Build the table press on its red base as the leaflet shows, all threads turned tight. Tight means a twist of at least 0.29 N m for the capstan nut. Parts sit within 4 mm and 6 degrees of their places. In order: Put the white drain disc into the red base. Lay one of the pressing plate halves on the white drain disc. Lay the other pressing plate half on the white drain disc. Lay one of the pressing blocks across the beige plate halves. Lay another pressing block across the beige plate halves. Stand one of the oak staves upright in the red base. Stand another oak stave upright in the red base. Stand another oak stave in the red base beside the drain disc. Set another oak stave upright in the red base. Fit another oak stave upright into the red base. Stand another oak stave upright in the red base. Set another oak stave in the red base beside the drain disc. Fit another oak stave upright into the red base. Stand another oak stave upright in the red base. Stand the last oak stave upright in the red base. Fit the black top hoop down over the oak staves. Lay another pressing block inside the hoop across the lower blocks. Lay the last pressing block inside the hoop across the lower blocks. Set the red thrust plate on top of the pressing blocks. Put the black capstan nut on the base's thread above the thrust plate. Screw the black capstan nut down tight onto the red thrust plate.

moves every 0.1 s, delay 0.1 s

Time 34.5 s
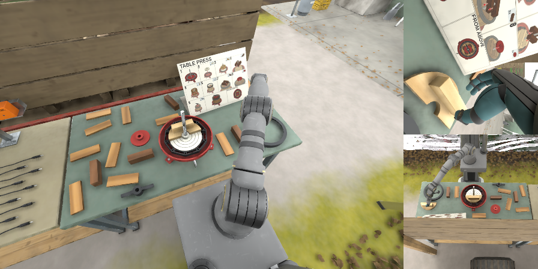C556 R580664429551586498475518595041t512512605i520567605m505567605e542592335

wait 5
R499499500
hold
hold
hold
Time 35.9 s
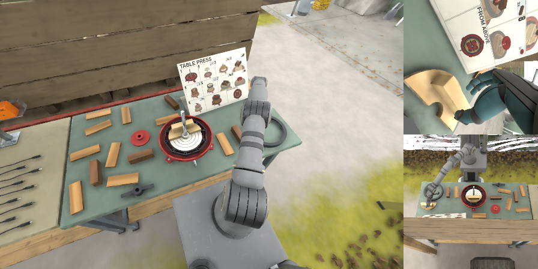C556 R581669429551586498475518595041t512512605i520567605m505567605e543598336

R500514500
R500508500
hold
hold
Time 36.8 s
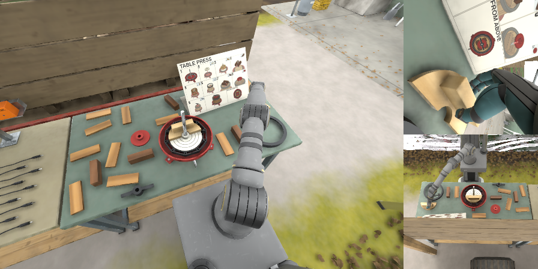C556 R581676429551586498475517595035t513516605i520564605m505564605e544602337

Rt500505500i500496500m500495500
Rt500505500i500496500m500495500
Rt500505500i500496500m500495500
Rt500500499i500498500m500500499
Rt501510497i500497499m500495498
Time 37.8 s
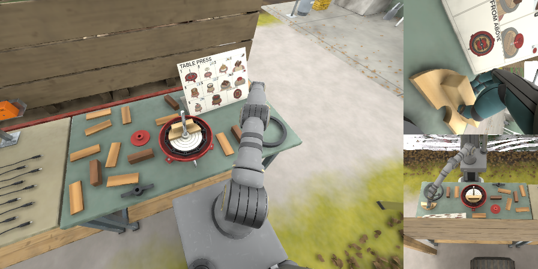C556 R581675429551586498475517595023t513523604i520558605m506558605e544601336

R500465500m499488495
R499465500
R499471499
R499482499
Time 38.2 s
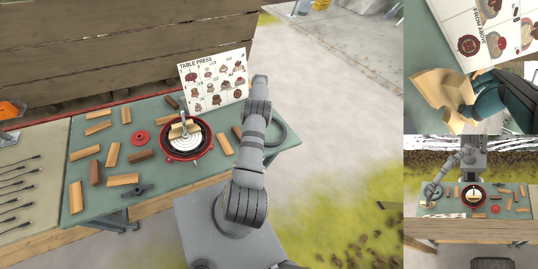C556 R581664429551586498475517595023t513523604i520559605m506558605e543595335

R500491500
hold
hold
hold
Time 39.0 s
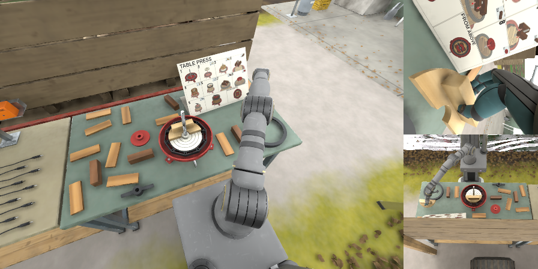C556 R580657428549587495480517596023t513523604i520559605m506558605e542591334

R488469490499521506500
R487468489499522506500
R486469489500522506500
R486469488500521505500
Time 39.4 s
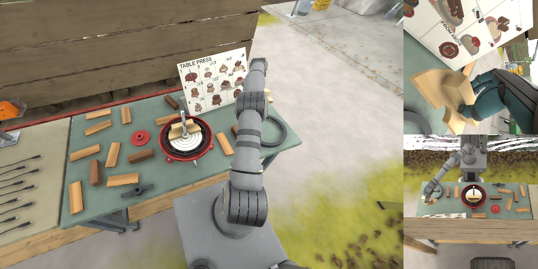C556 R576647425539590482504518598023t513523604i520559605m506558605e536586333

R486470487501521505500
R485471486501521505500
R484472485501522505500
R483473484501522504500
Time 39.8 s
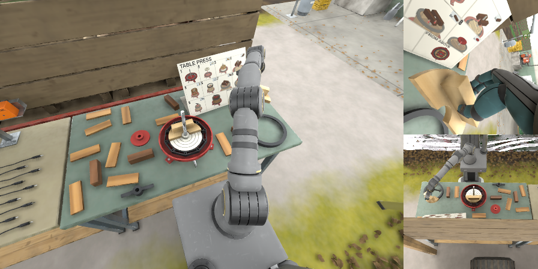C556 R570636420527593474529518594023t513523604i520559605m506558605e531580331

R482474483501522504500
R480476482502521503500
R479478481502521503500
R478480480502521502500
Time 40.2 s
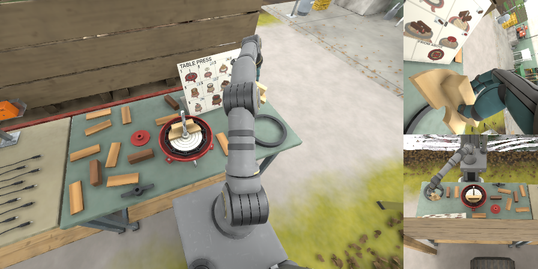C556 R563627413514594470553518583023t513523604i520559605m506558605e526575328

R477483479502522502500
R476486478501522502500
R475490478501522502500
R474493477501522501500
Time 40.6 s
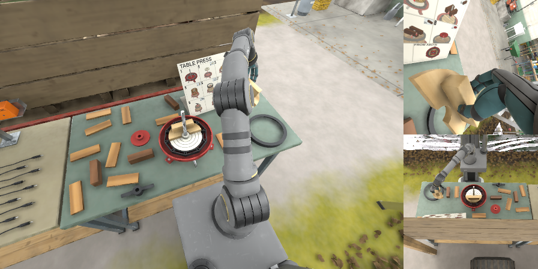C556 R555621406503596471573518566023t513523604i520559605m506558605e520569323

R474497476501522500500
R474499476500522500500
R474502477500522500500
R474505477499522500500
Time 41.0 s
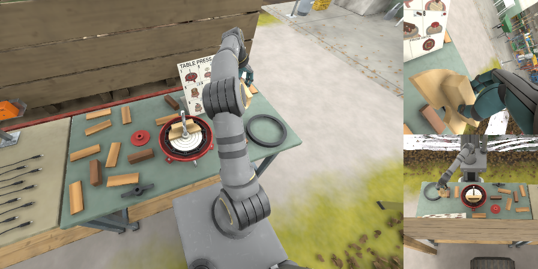C555 R545620397494596473588518544023t513523604i520559605m506558605e513566319

R474508477499522500500
R475509477498522500500
R475511478498522500500
R476512479498522499500
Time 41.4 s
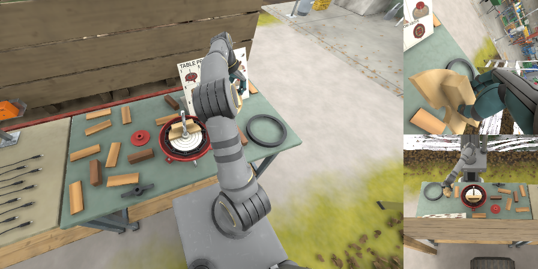C555 R535623389486596475597518517023t513523604i520559605m506558605e508565316

R476513479497522500500
R476514479497521500500e487506499
R477515479496521501500e488506499
R477516479496521500500
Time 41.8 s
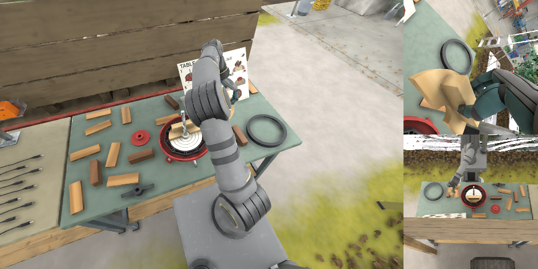C555 R526628381480595476598518489023t513523604i520559605m506558605e504566314

R478515479495522501500
R478515479495522501500
R478515480495522502500
R477515480495521503500
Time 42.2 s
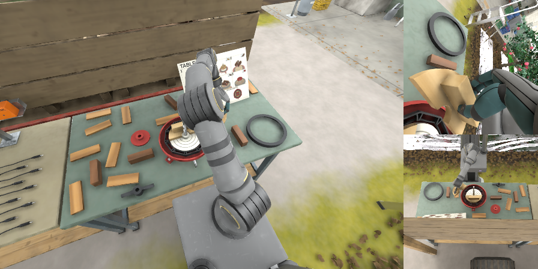C555 R517634373473594478591517462023t513523604i520559605m506558605e501568314

R477515479495521503500
R478514479495521503500
R478513479495521504500t501522493i499488497
R477511479495521504500
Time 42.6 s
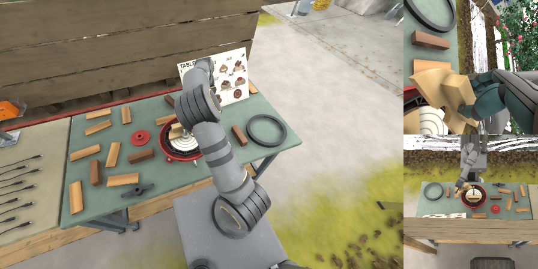C555 R508640365464592481576517438023t513523604i520559605m506558605e499568314

R477510478495521505500
R477509478495521505500
R477508478496521505500
R476506479496520505500
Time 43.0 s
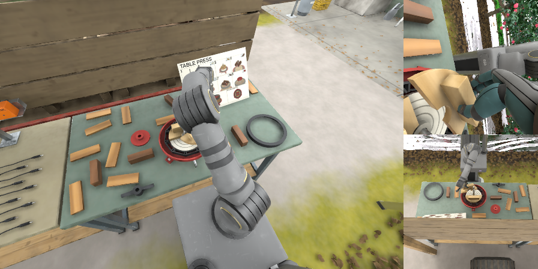C555 R499644357455588487556516419023t513523604i521558605m506558605e499567312

R478507485497517505500
R482509493498513504500
R487511502499508503500
R492511507
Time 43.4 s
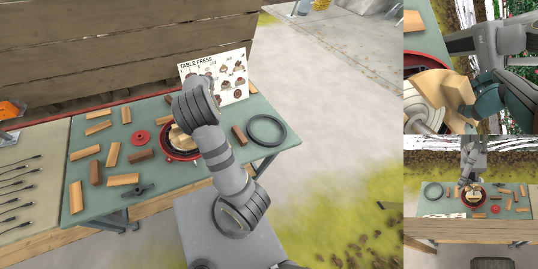C555 R490647352448585494535515408023t513523604i521558605m506558605e498565309

R497507507
hold
hold
hold
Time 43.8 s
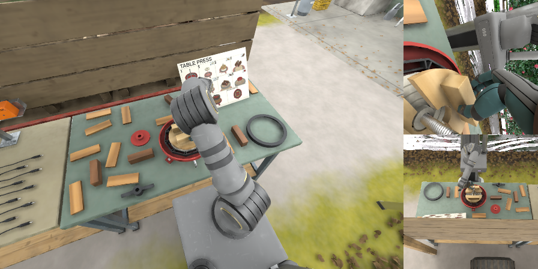C556 R488650354447584495532515407023t513523604i521558605m506558605e498567311

hold
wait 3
R501503503499500500500
R500507505499501500500
R499511506
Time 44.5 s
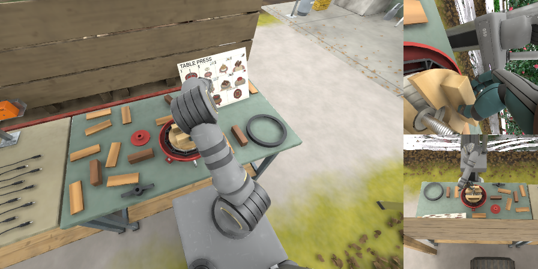C555 R488651354447584495532515406023t513523604i521558605m506558605e497567312

R499511505499502500500
R500511504
R500510503
R500509502
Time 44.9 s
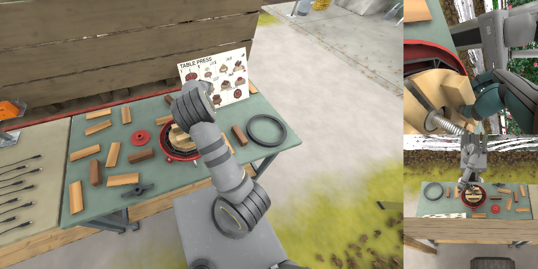C555 R488655356447584495530514406023t513523604i521558605m506558605e497571315

R500507501
R500505502
R500502503
R500500503
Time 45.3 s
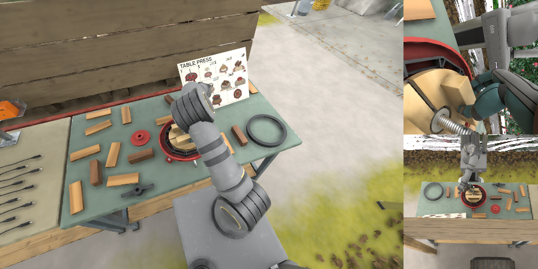C555 R487658356447584495530514406023t513523604i521558605m506558605e496573316

Rt503522492i498488496
hold
hold
R501500500t501512497i499494499m499494498
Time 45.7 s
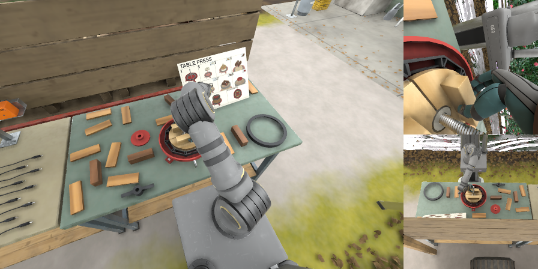C555 R487658357447584495530514406023t513523604i520558605m506558605e496573316

Rt499500500i501500500m500500501
Rt500499500i500501500m500501500
Rt500498500i500501500m500501500
Rt500498500i500502500m500502499
Rt500498500i500503500m500503500
Rt500494500i500506500m500505500
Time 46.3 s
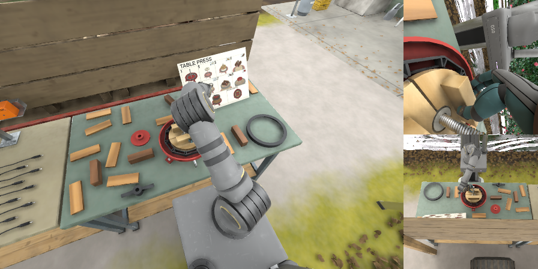C555 R487658357447584495530514406028t513520605i521560605m506560606e496573317

Rt500495500i500503500m500503500
hold
Ri499499500
R502494501
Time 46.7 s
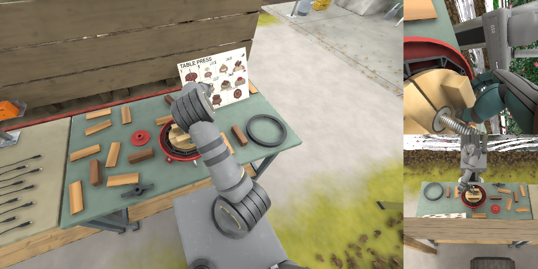C555 R487658357447584495530514406037t513515605i521565605m506564605e496573317

R504486502
R507479503
R509476503
R508480503
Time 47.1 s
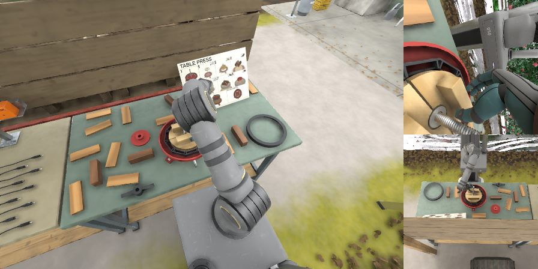C555 R489653358447584495530514406037t513515605i520564605m506564605e497572316

R505488502
hold
hold
hold
R509500495501494499500t500495500i500505500m500504500
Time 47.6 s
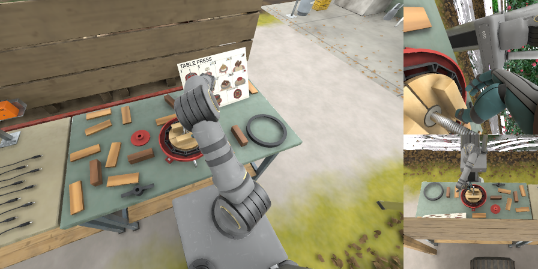C555 R490649358447584495530514406037t513515605i520564605m506564605e499570315

R518500490501488498500
R527501486502483498500t500496500m500504500
R531502485502480498500
R534503485502479497500
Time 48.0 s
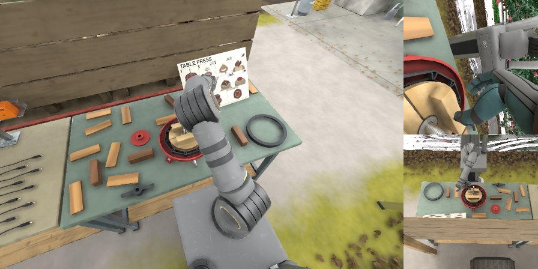C555 R496650355449585490542515410045t513510605i520568605m506568605e499568313

R535505486502478497500
R535506488502478497500
R536507491502478498500
R536508495503478498500e499498497
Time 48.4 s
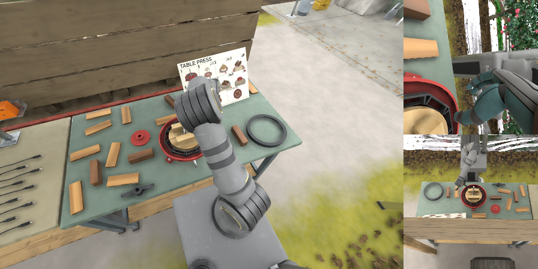C555 R509651350456587480565515425046t513510605i520569605m506569605e500565311

R537510499503478498500
R536511503503479498500
R535512507503479498500
R533513512504479499500
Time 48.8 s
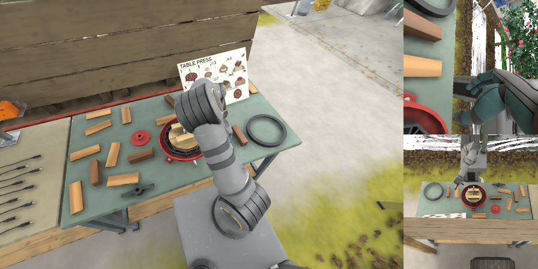C555 R522655349464589471583516447046t513510605i520569605m506569605e500565311

R531514516504478499500
R529513520504478499500
R527513523504478499500
R525512526504479500500
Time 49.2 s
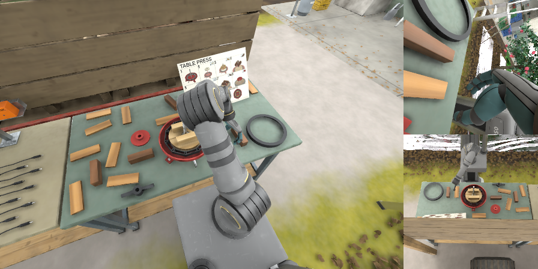C555 R534660354474591467594517472046t513510605i520569605m506569605e501567313

R523512528504479500500
R520511531504478500500
R518511532504478501500
R517510533503479501500
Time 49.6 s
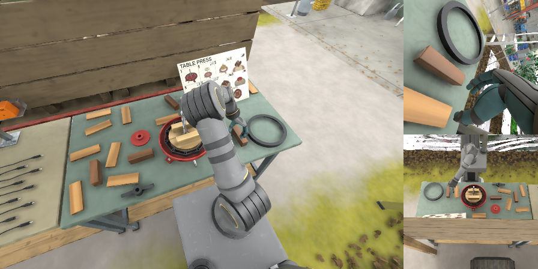C555 R543665364483592465598518500046t513510605i520569605m506569605e502570318

R515508533503480501500
R512507529503482501500
R508505523503486501500
R505503514502491501500
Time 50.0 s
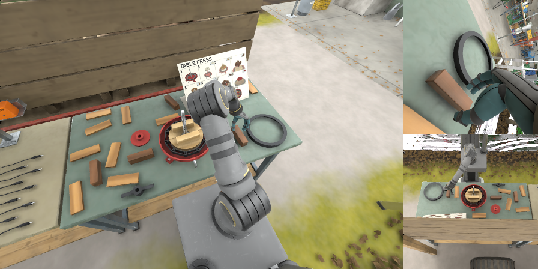C555 R549668376491593465595519525046t513510605i520569605m506569605e506574323

hold
hold
hold
hold
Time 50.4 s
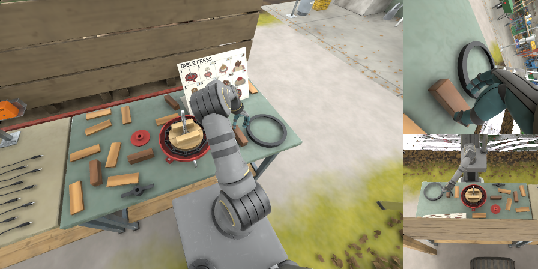C555 R550669379493594465592519533046t513510605i520569605m506569605e507575324

hold
R500508500500501500500
R500517500
R500524500500501500500
R500524500
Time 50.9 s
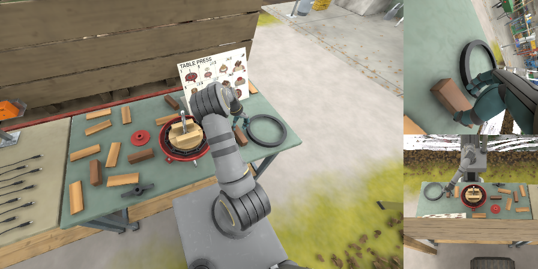C555 R550672379493594465593519533046t513510605i520569605m506569605e506576325

R500520500
R500514500
R500508500
hold
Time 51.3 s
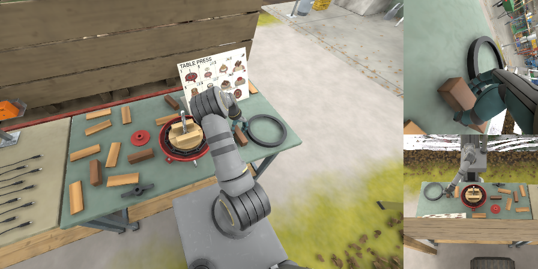C555 R550679379493594466593519532046t513510605i520569605m506569605e506581327

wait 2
Rt500504500i500497500m500497500
Rt500506500i500495500m500495500
Rm500495500
Rt500505500i500495500m500495500
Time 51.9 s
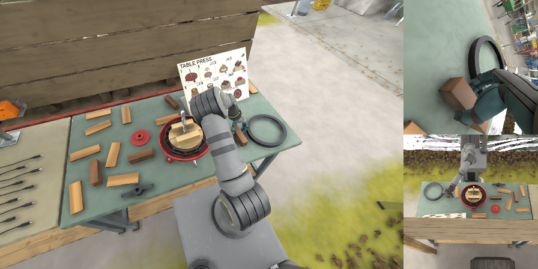C555 R550680379493594466593519532041t513513605i520566605m506567605e506581328

Rt500504500i500495500m500495500
Rt500504500i500495500m500495500
Rt500500499i501500500m500499500
Rt501510498i500496499m500496498
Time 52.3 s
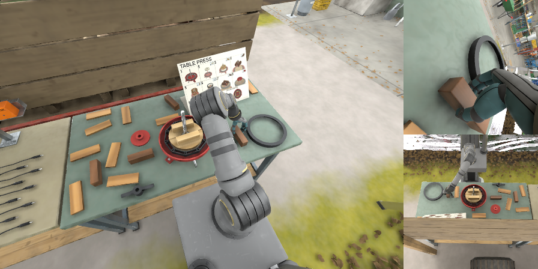C555 R550680379493594466593519532032t513516605i520561605m506561606e506581328

Rt502521495i499492498m499492497
Rt502528491i498487497m499488495
R501498500t502526492m499488496
R501492501t502526492i499486497m500486496
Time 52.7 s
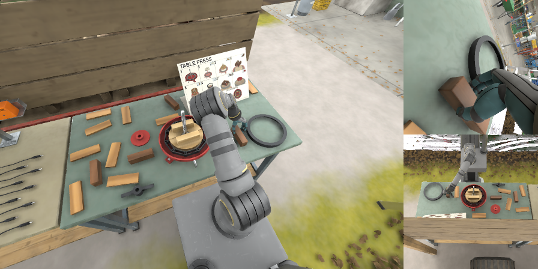C555 R550680379493594466593519532029t513519604i520561605m505561605e506581328

R500484501
R500473500
R500466500t502526491
R501466500
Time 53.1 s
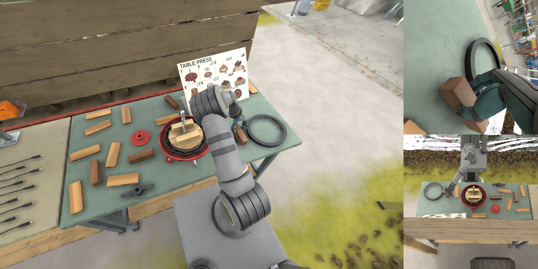C556 R550675379493594466593519532029t513519604i520560605m506561606e506578326

R500472500
R500483500
hold
hold
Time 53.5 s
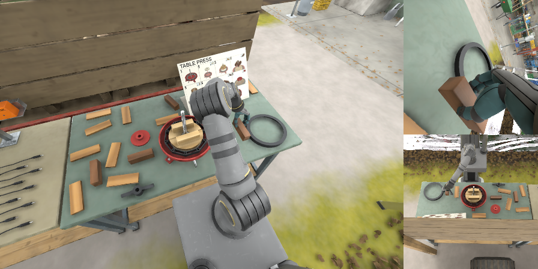C555 R550665379493594466593519532029t513519604i520561605m506561606e507573322

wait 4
R500500500
hold
hold
R485492499500500499500
R469484498
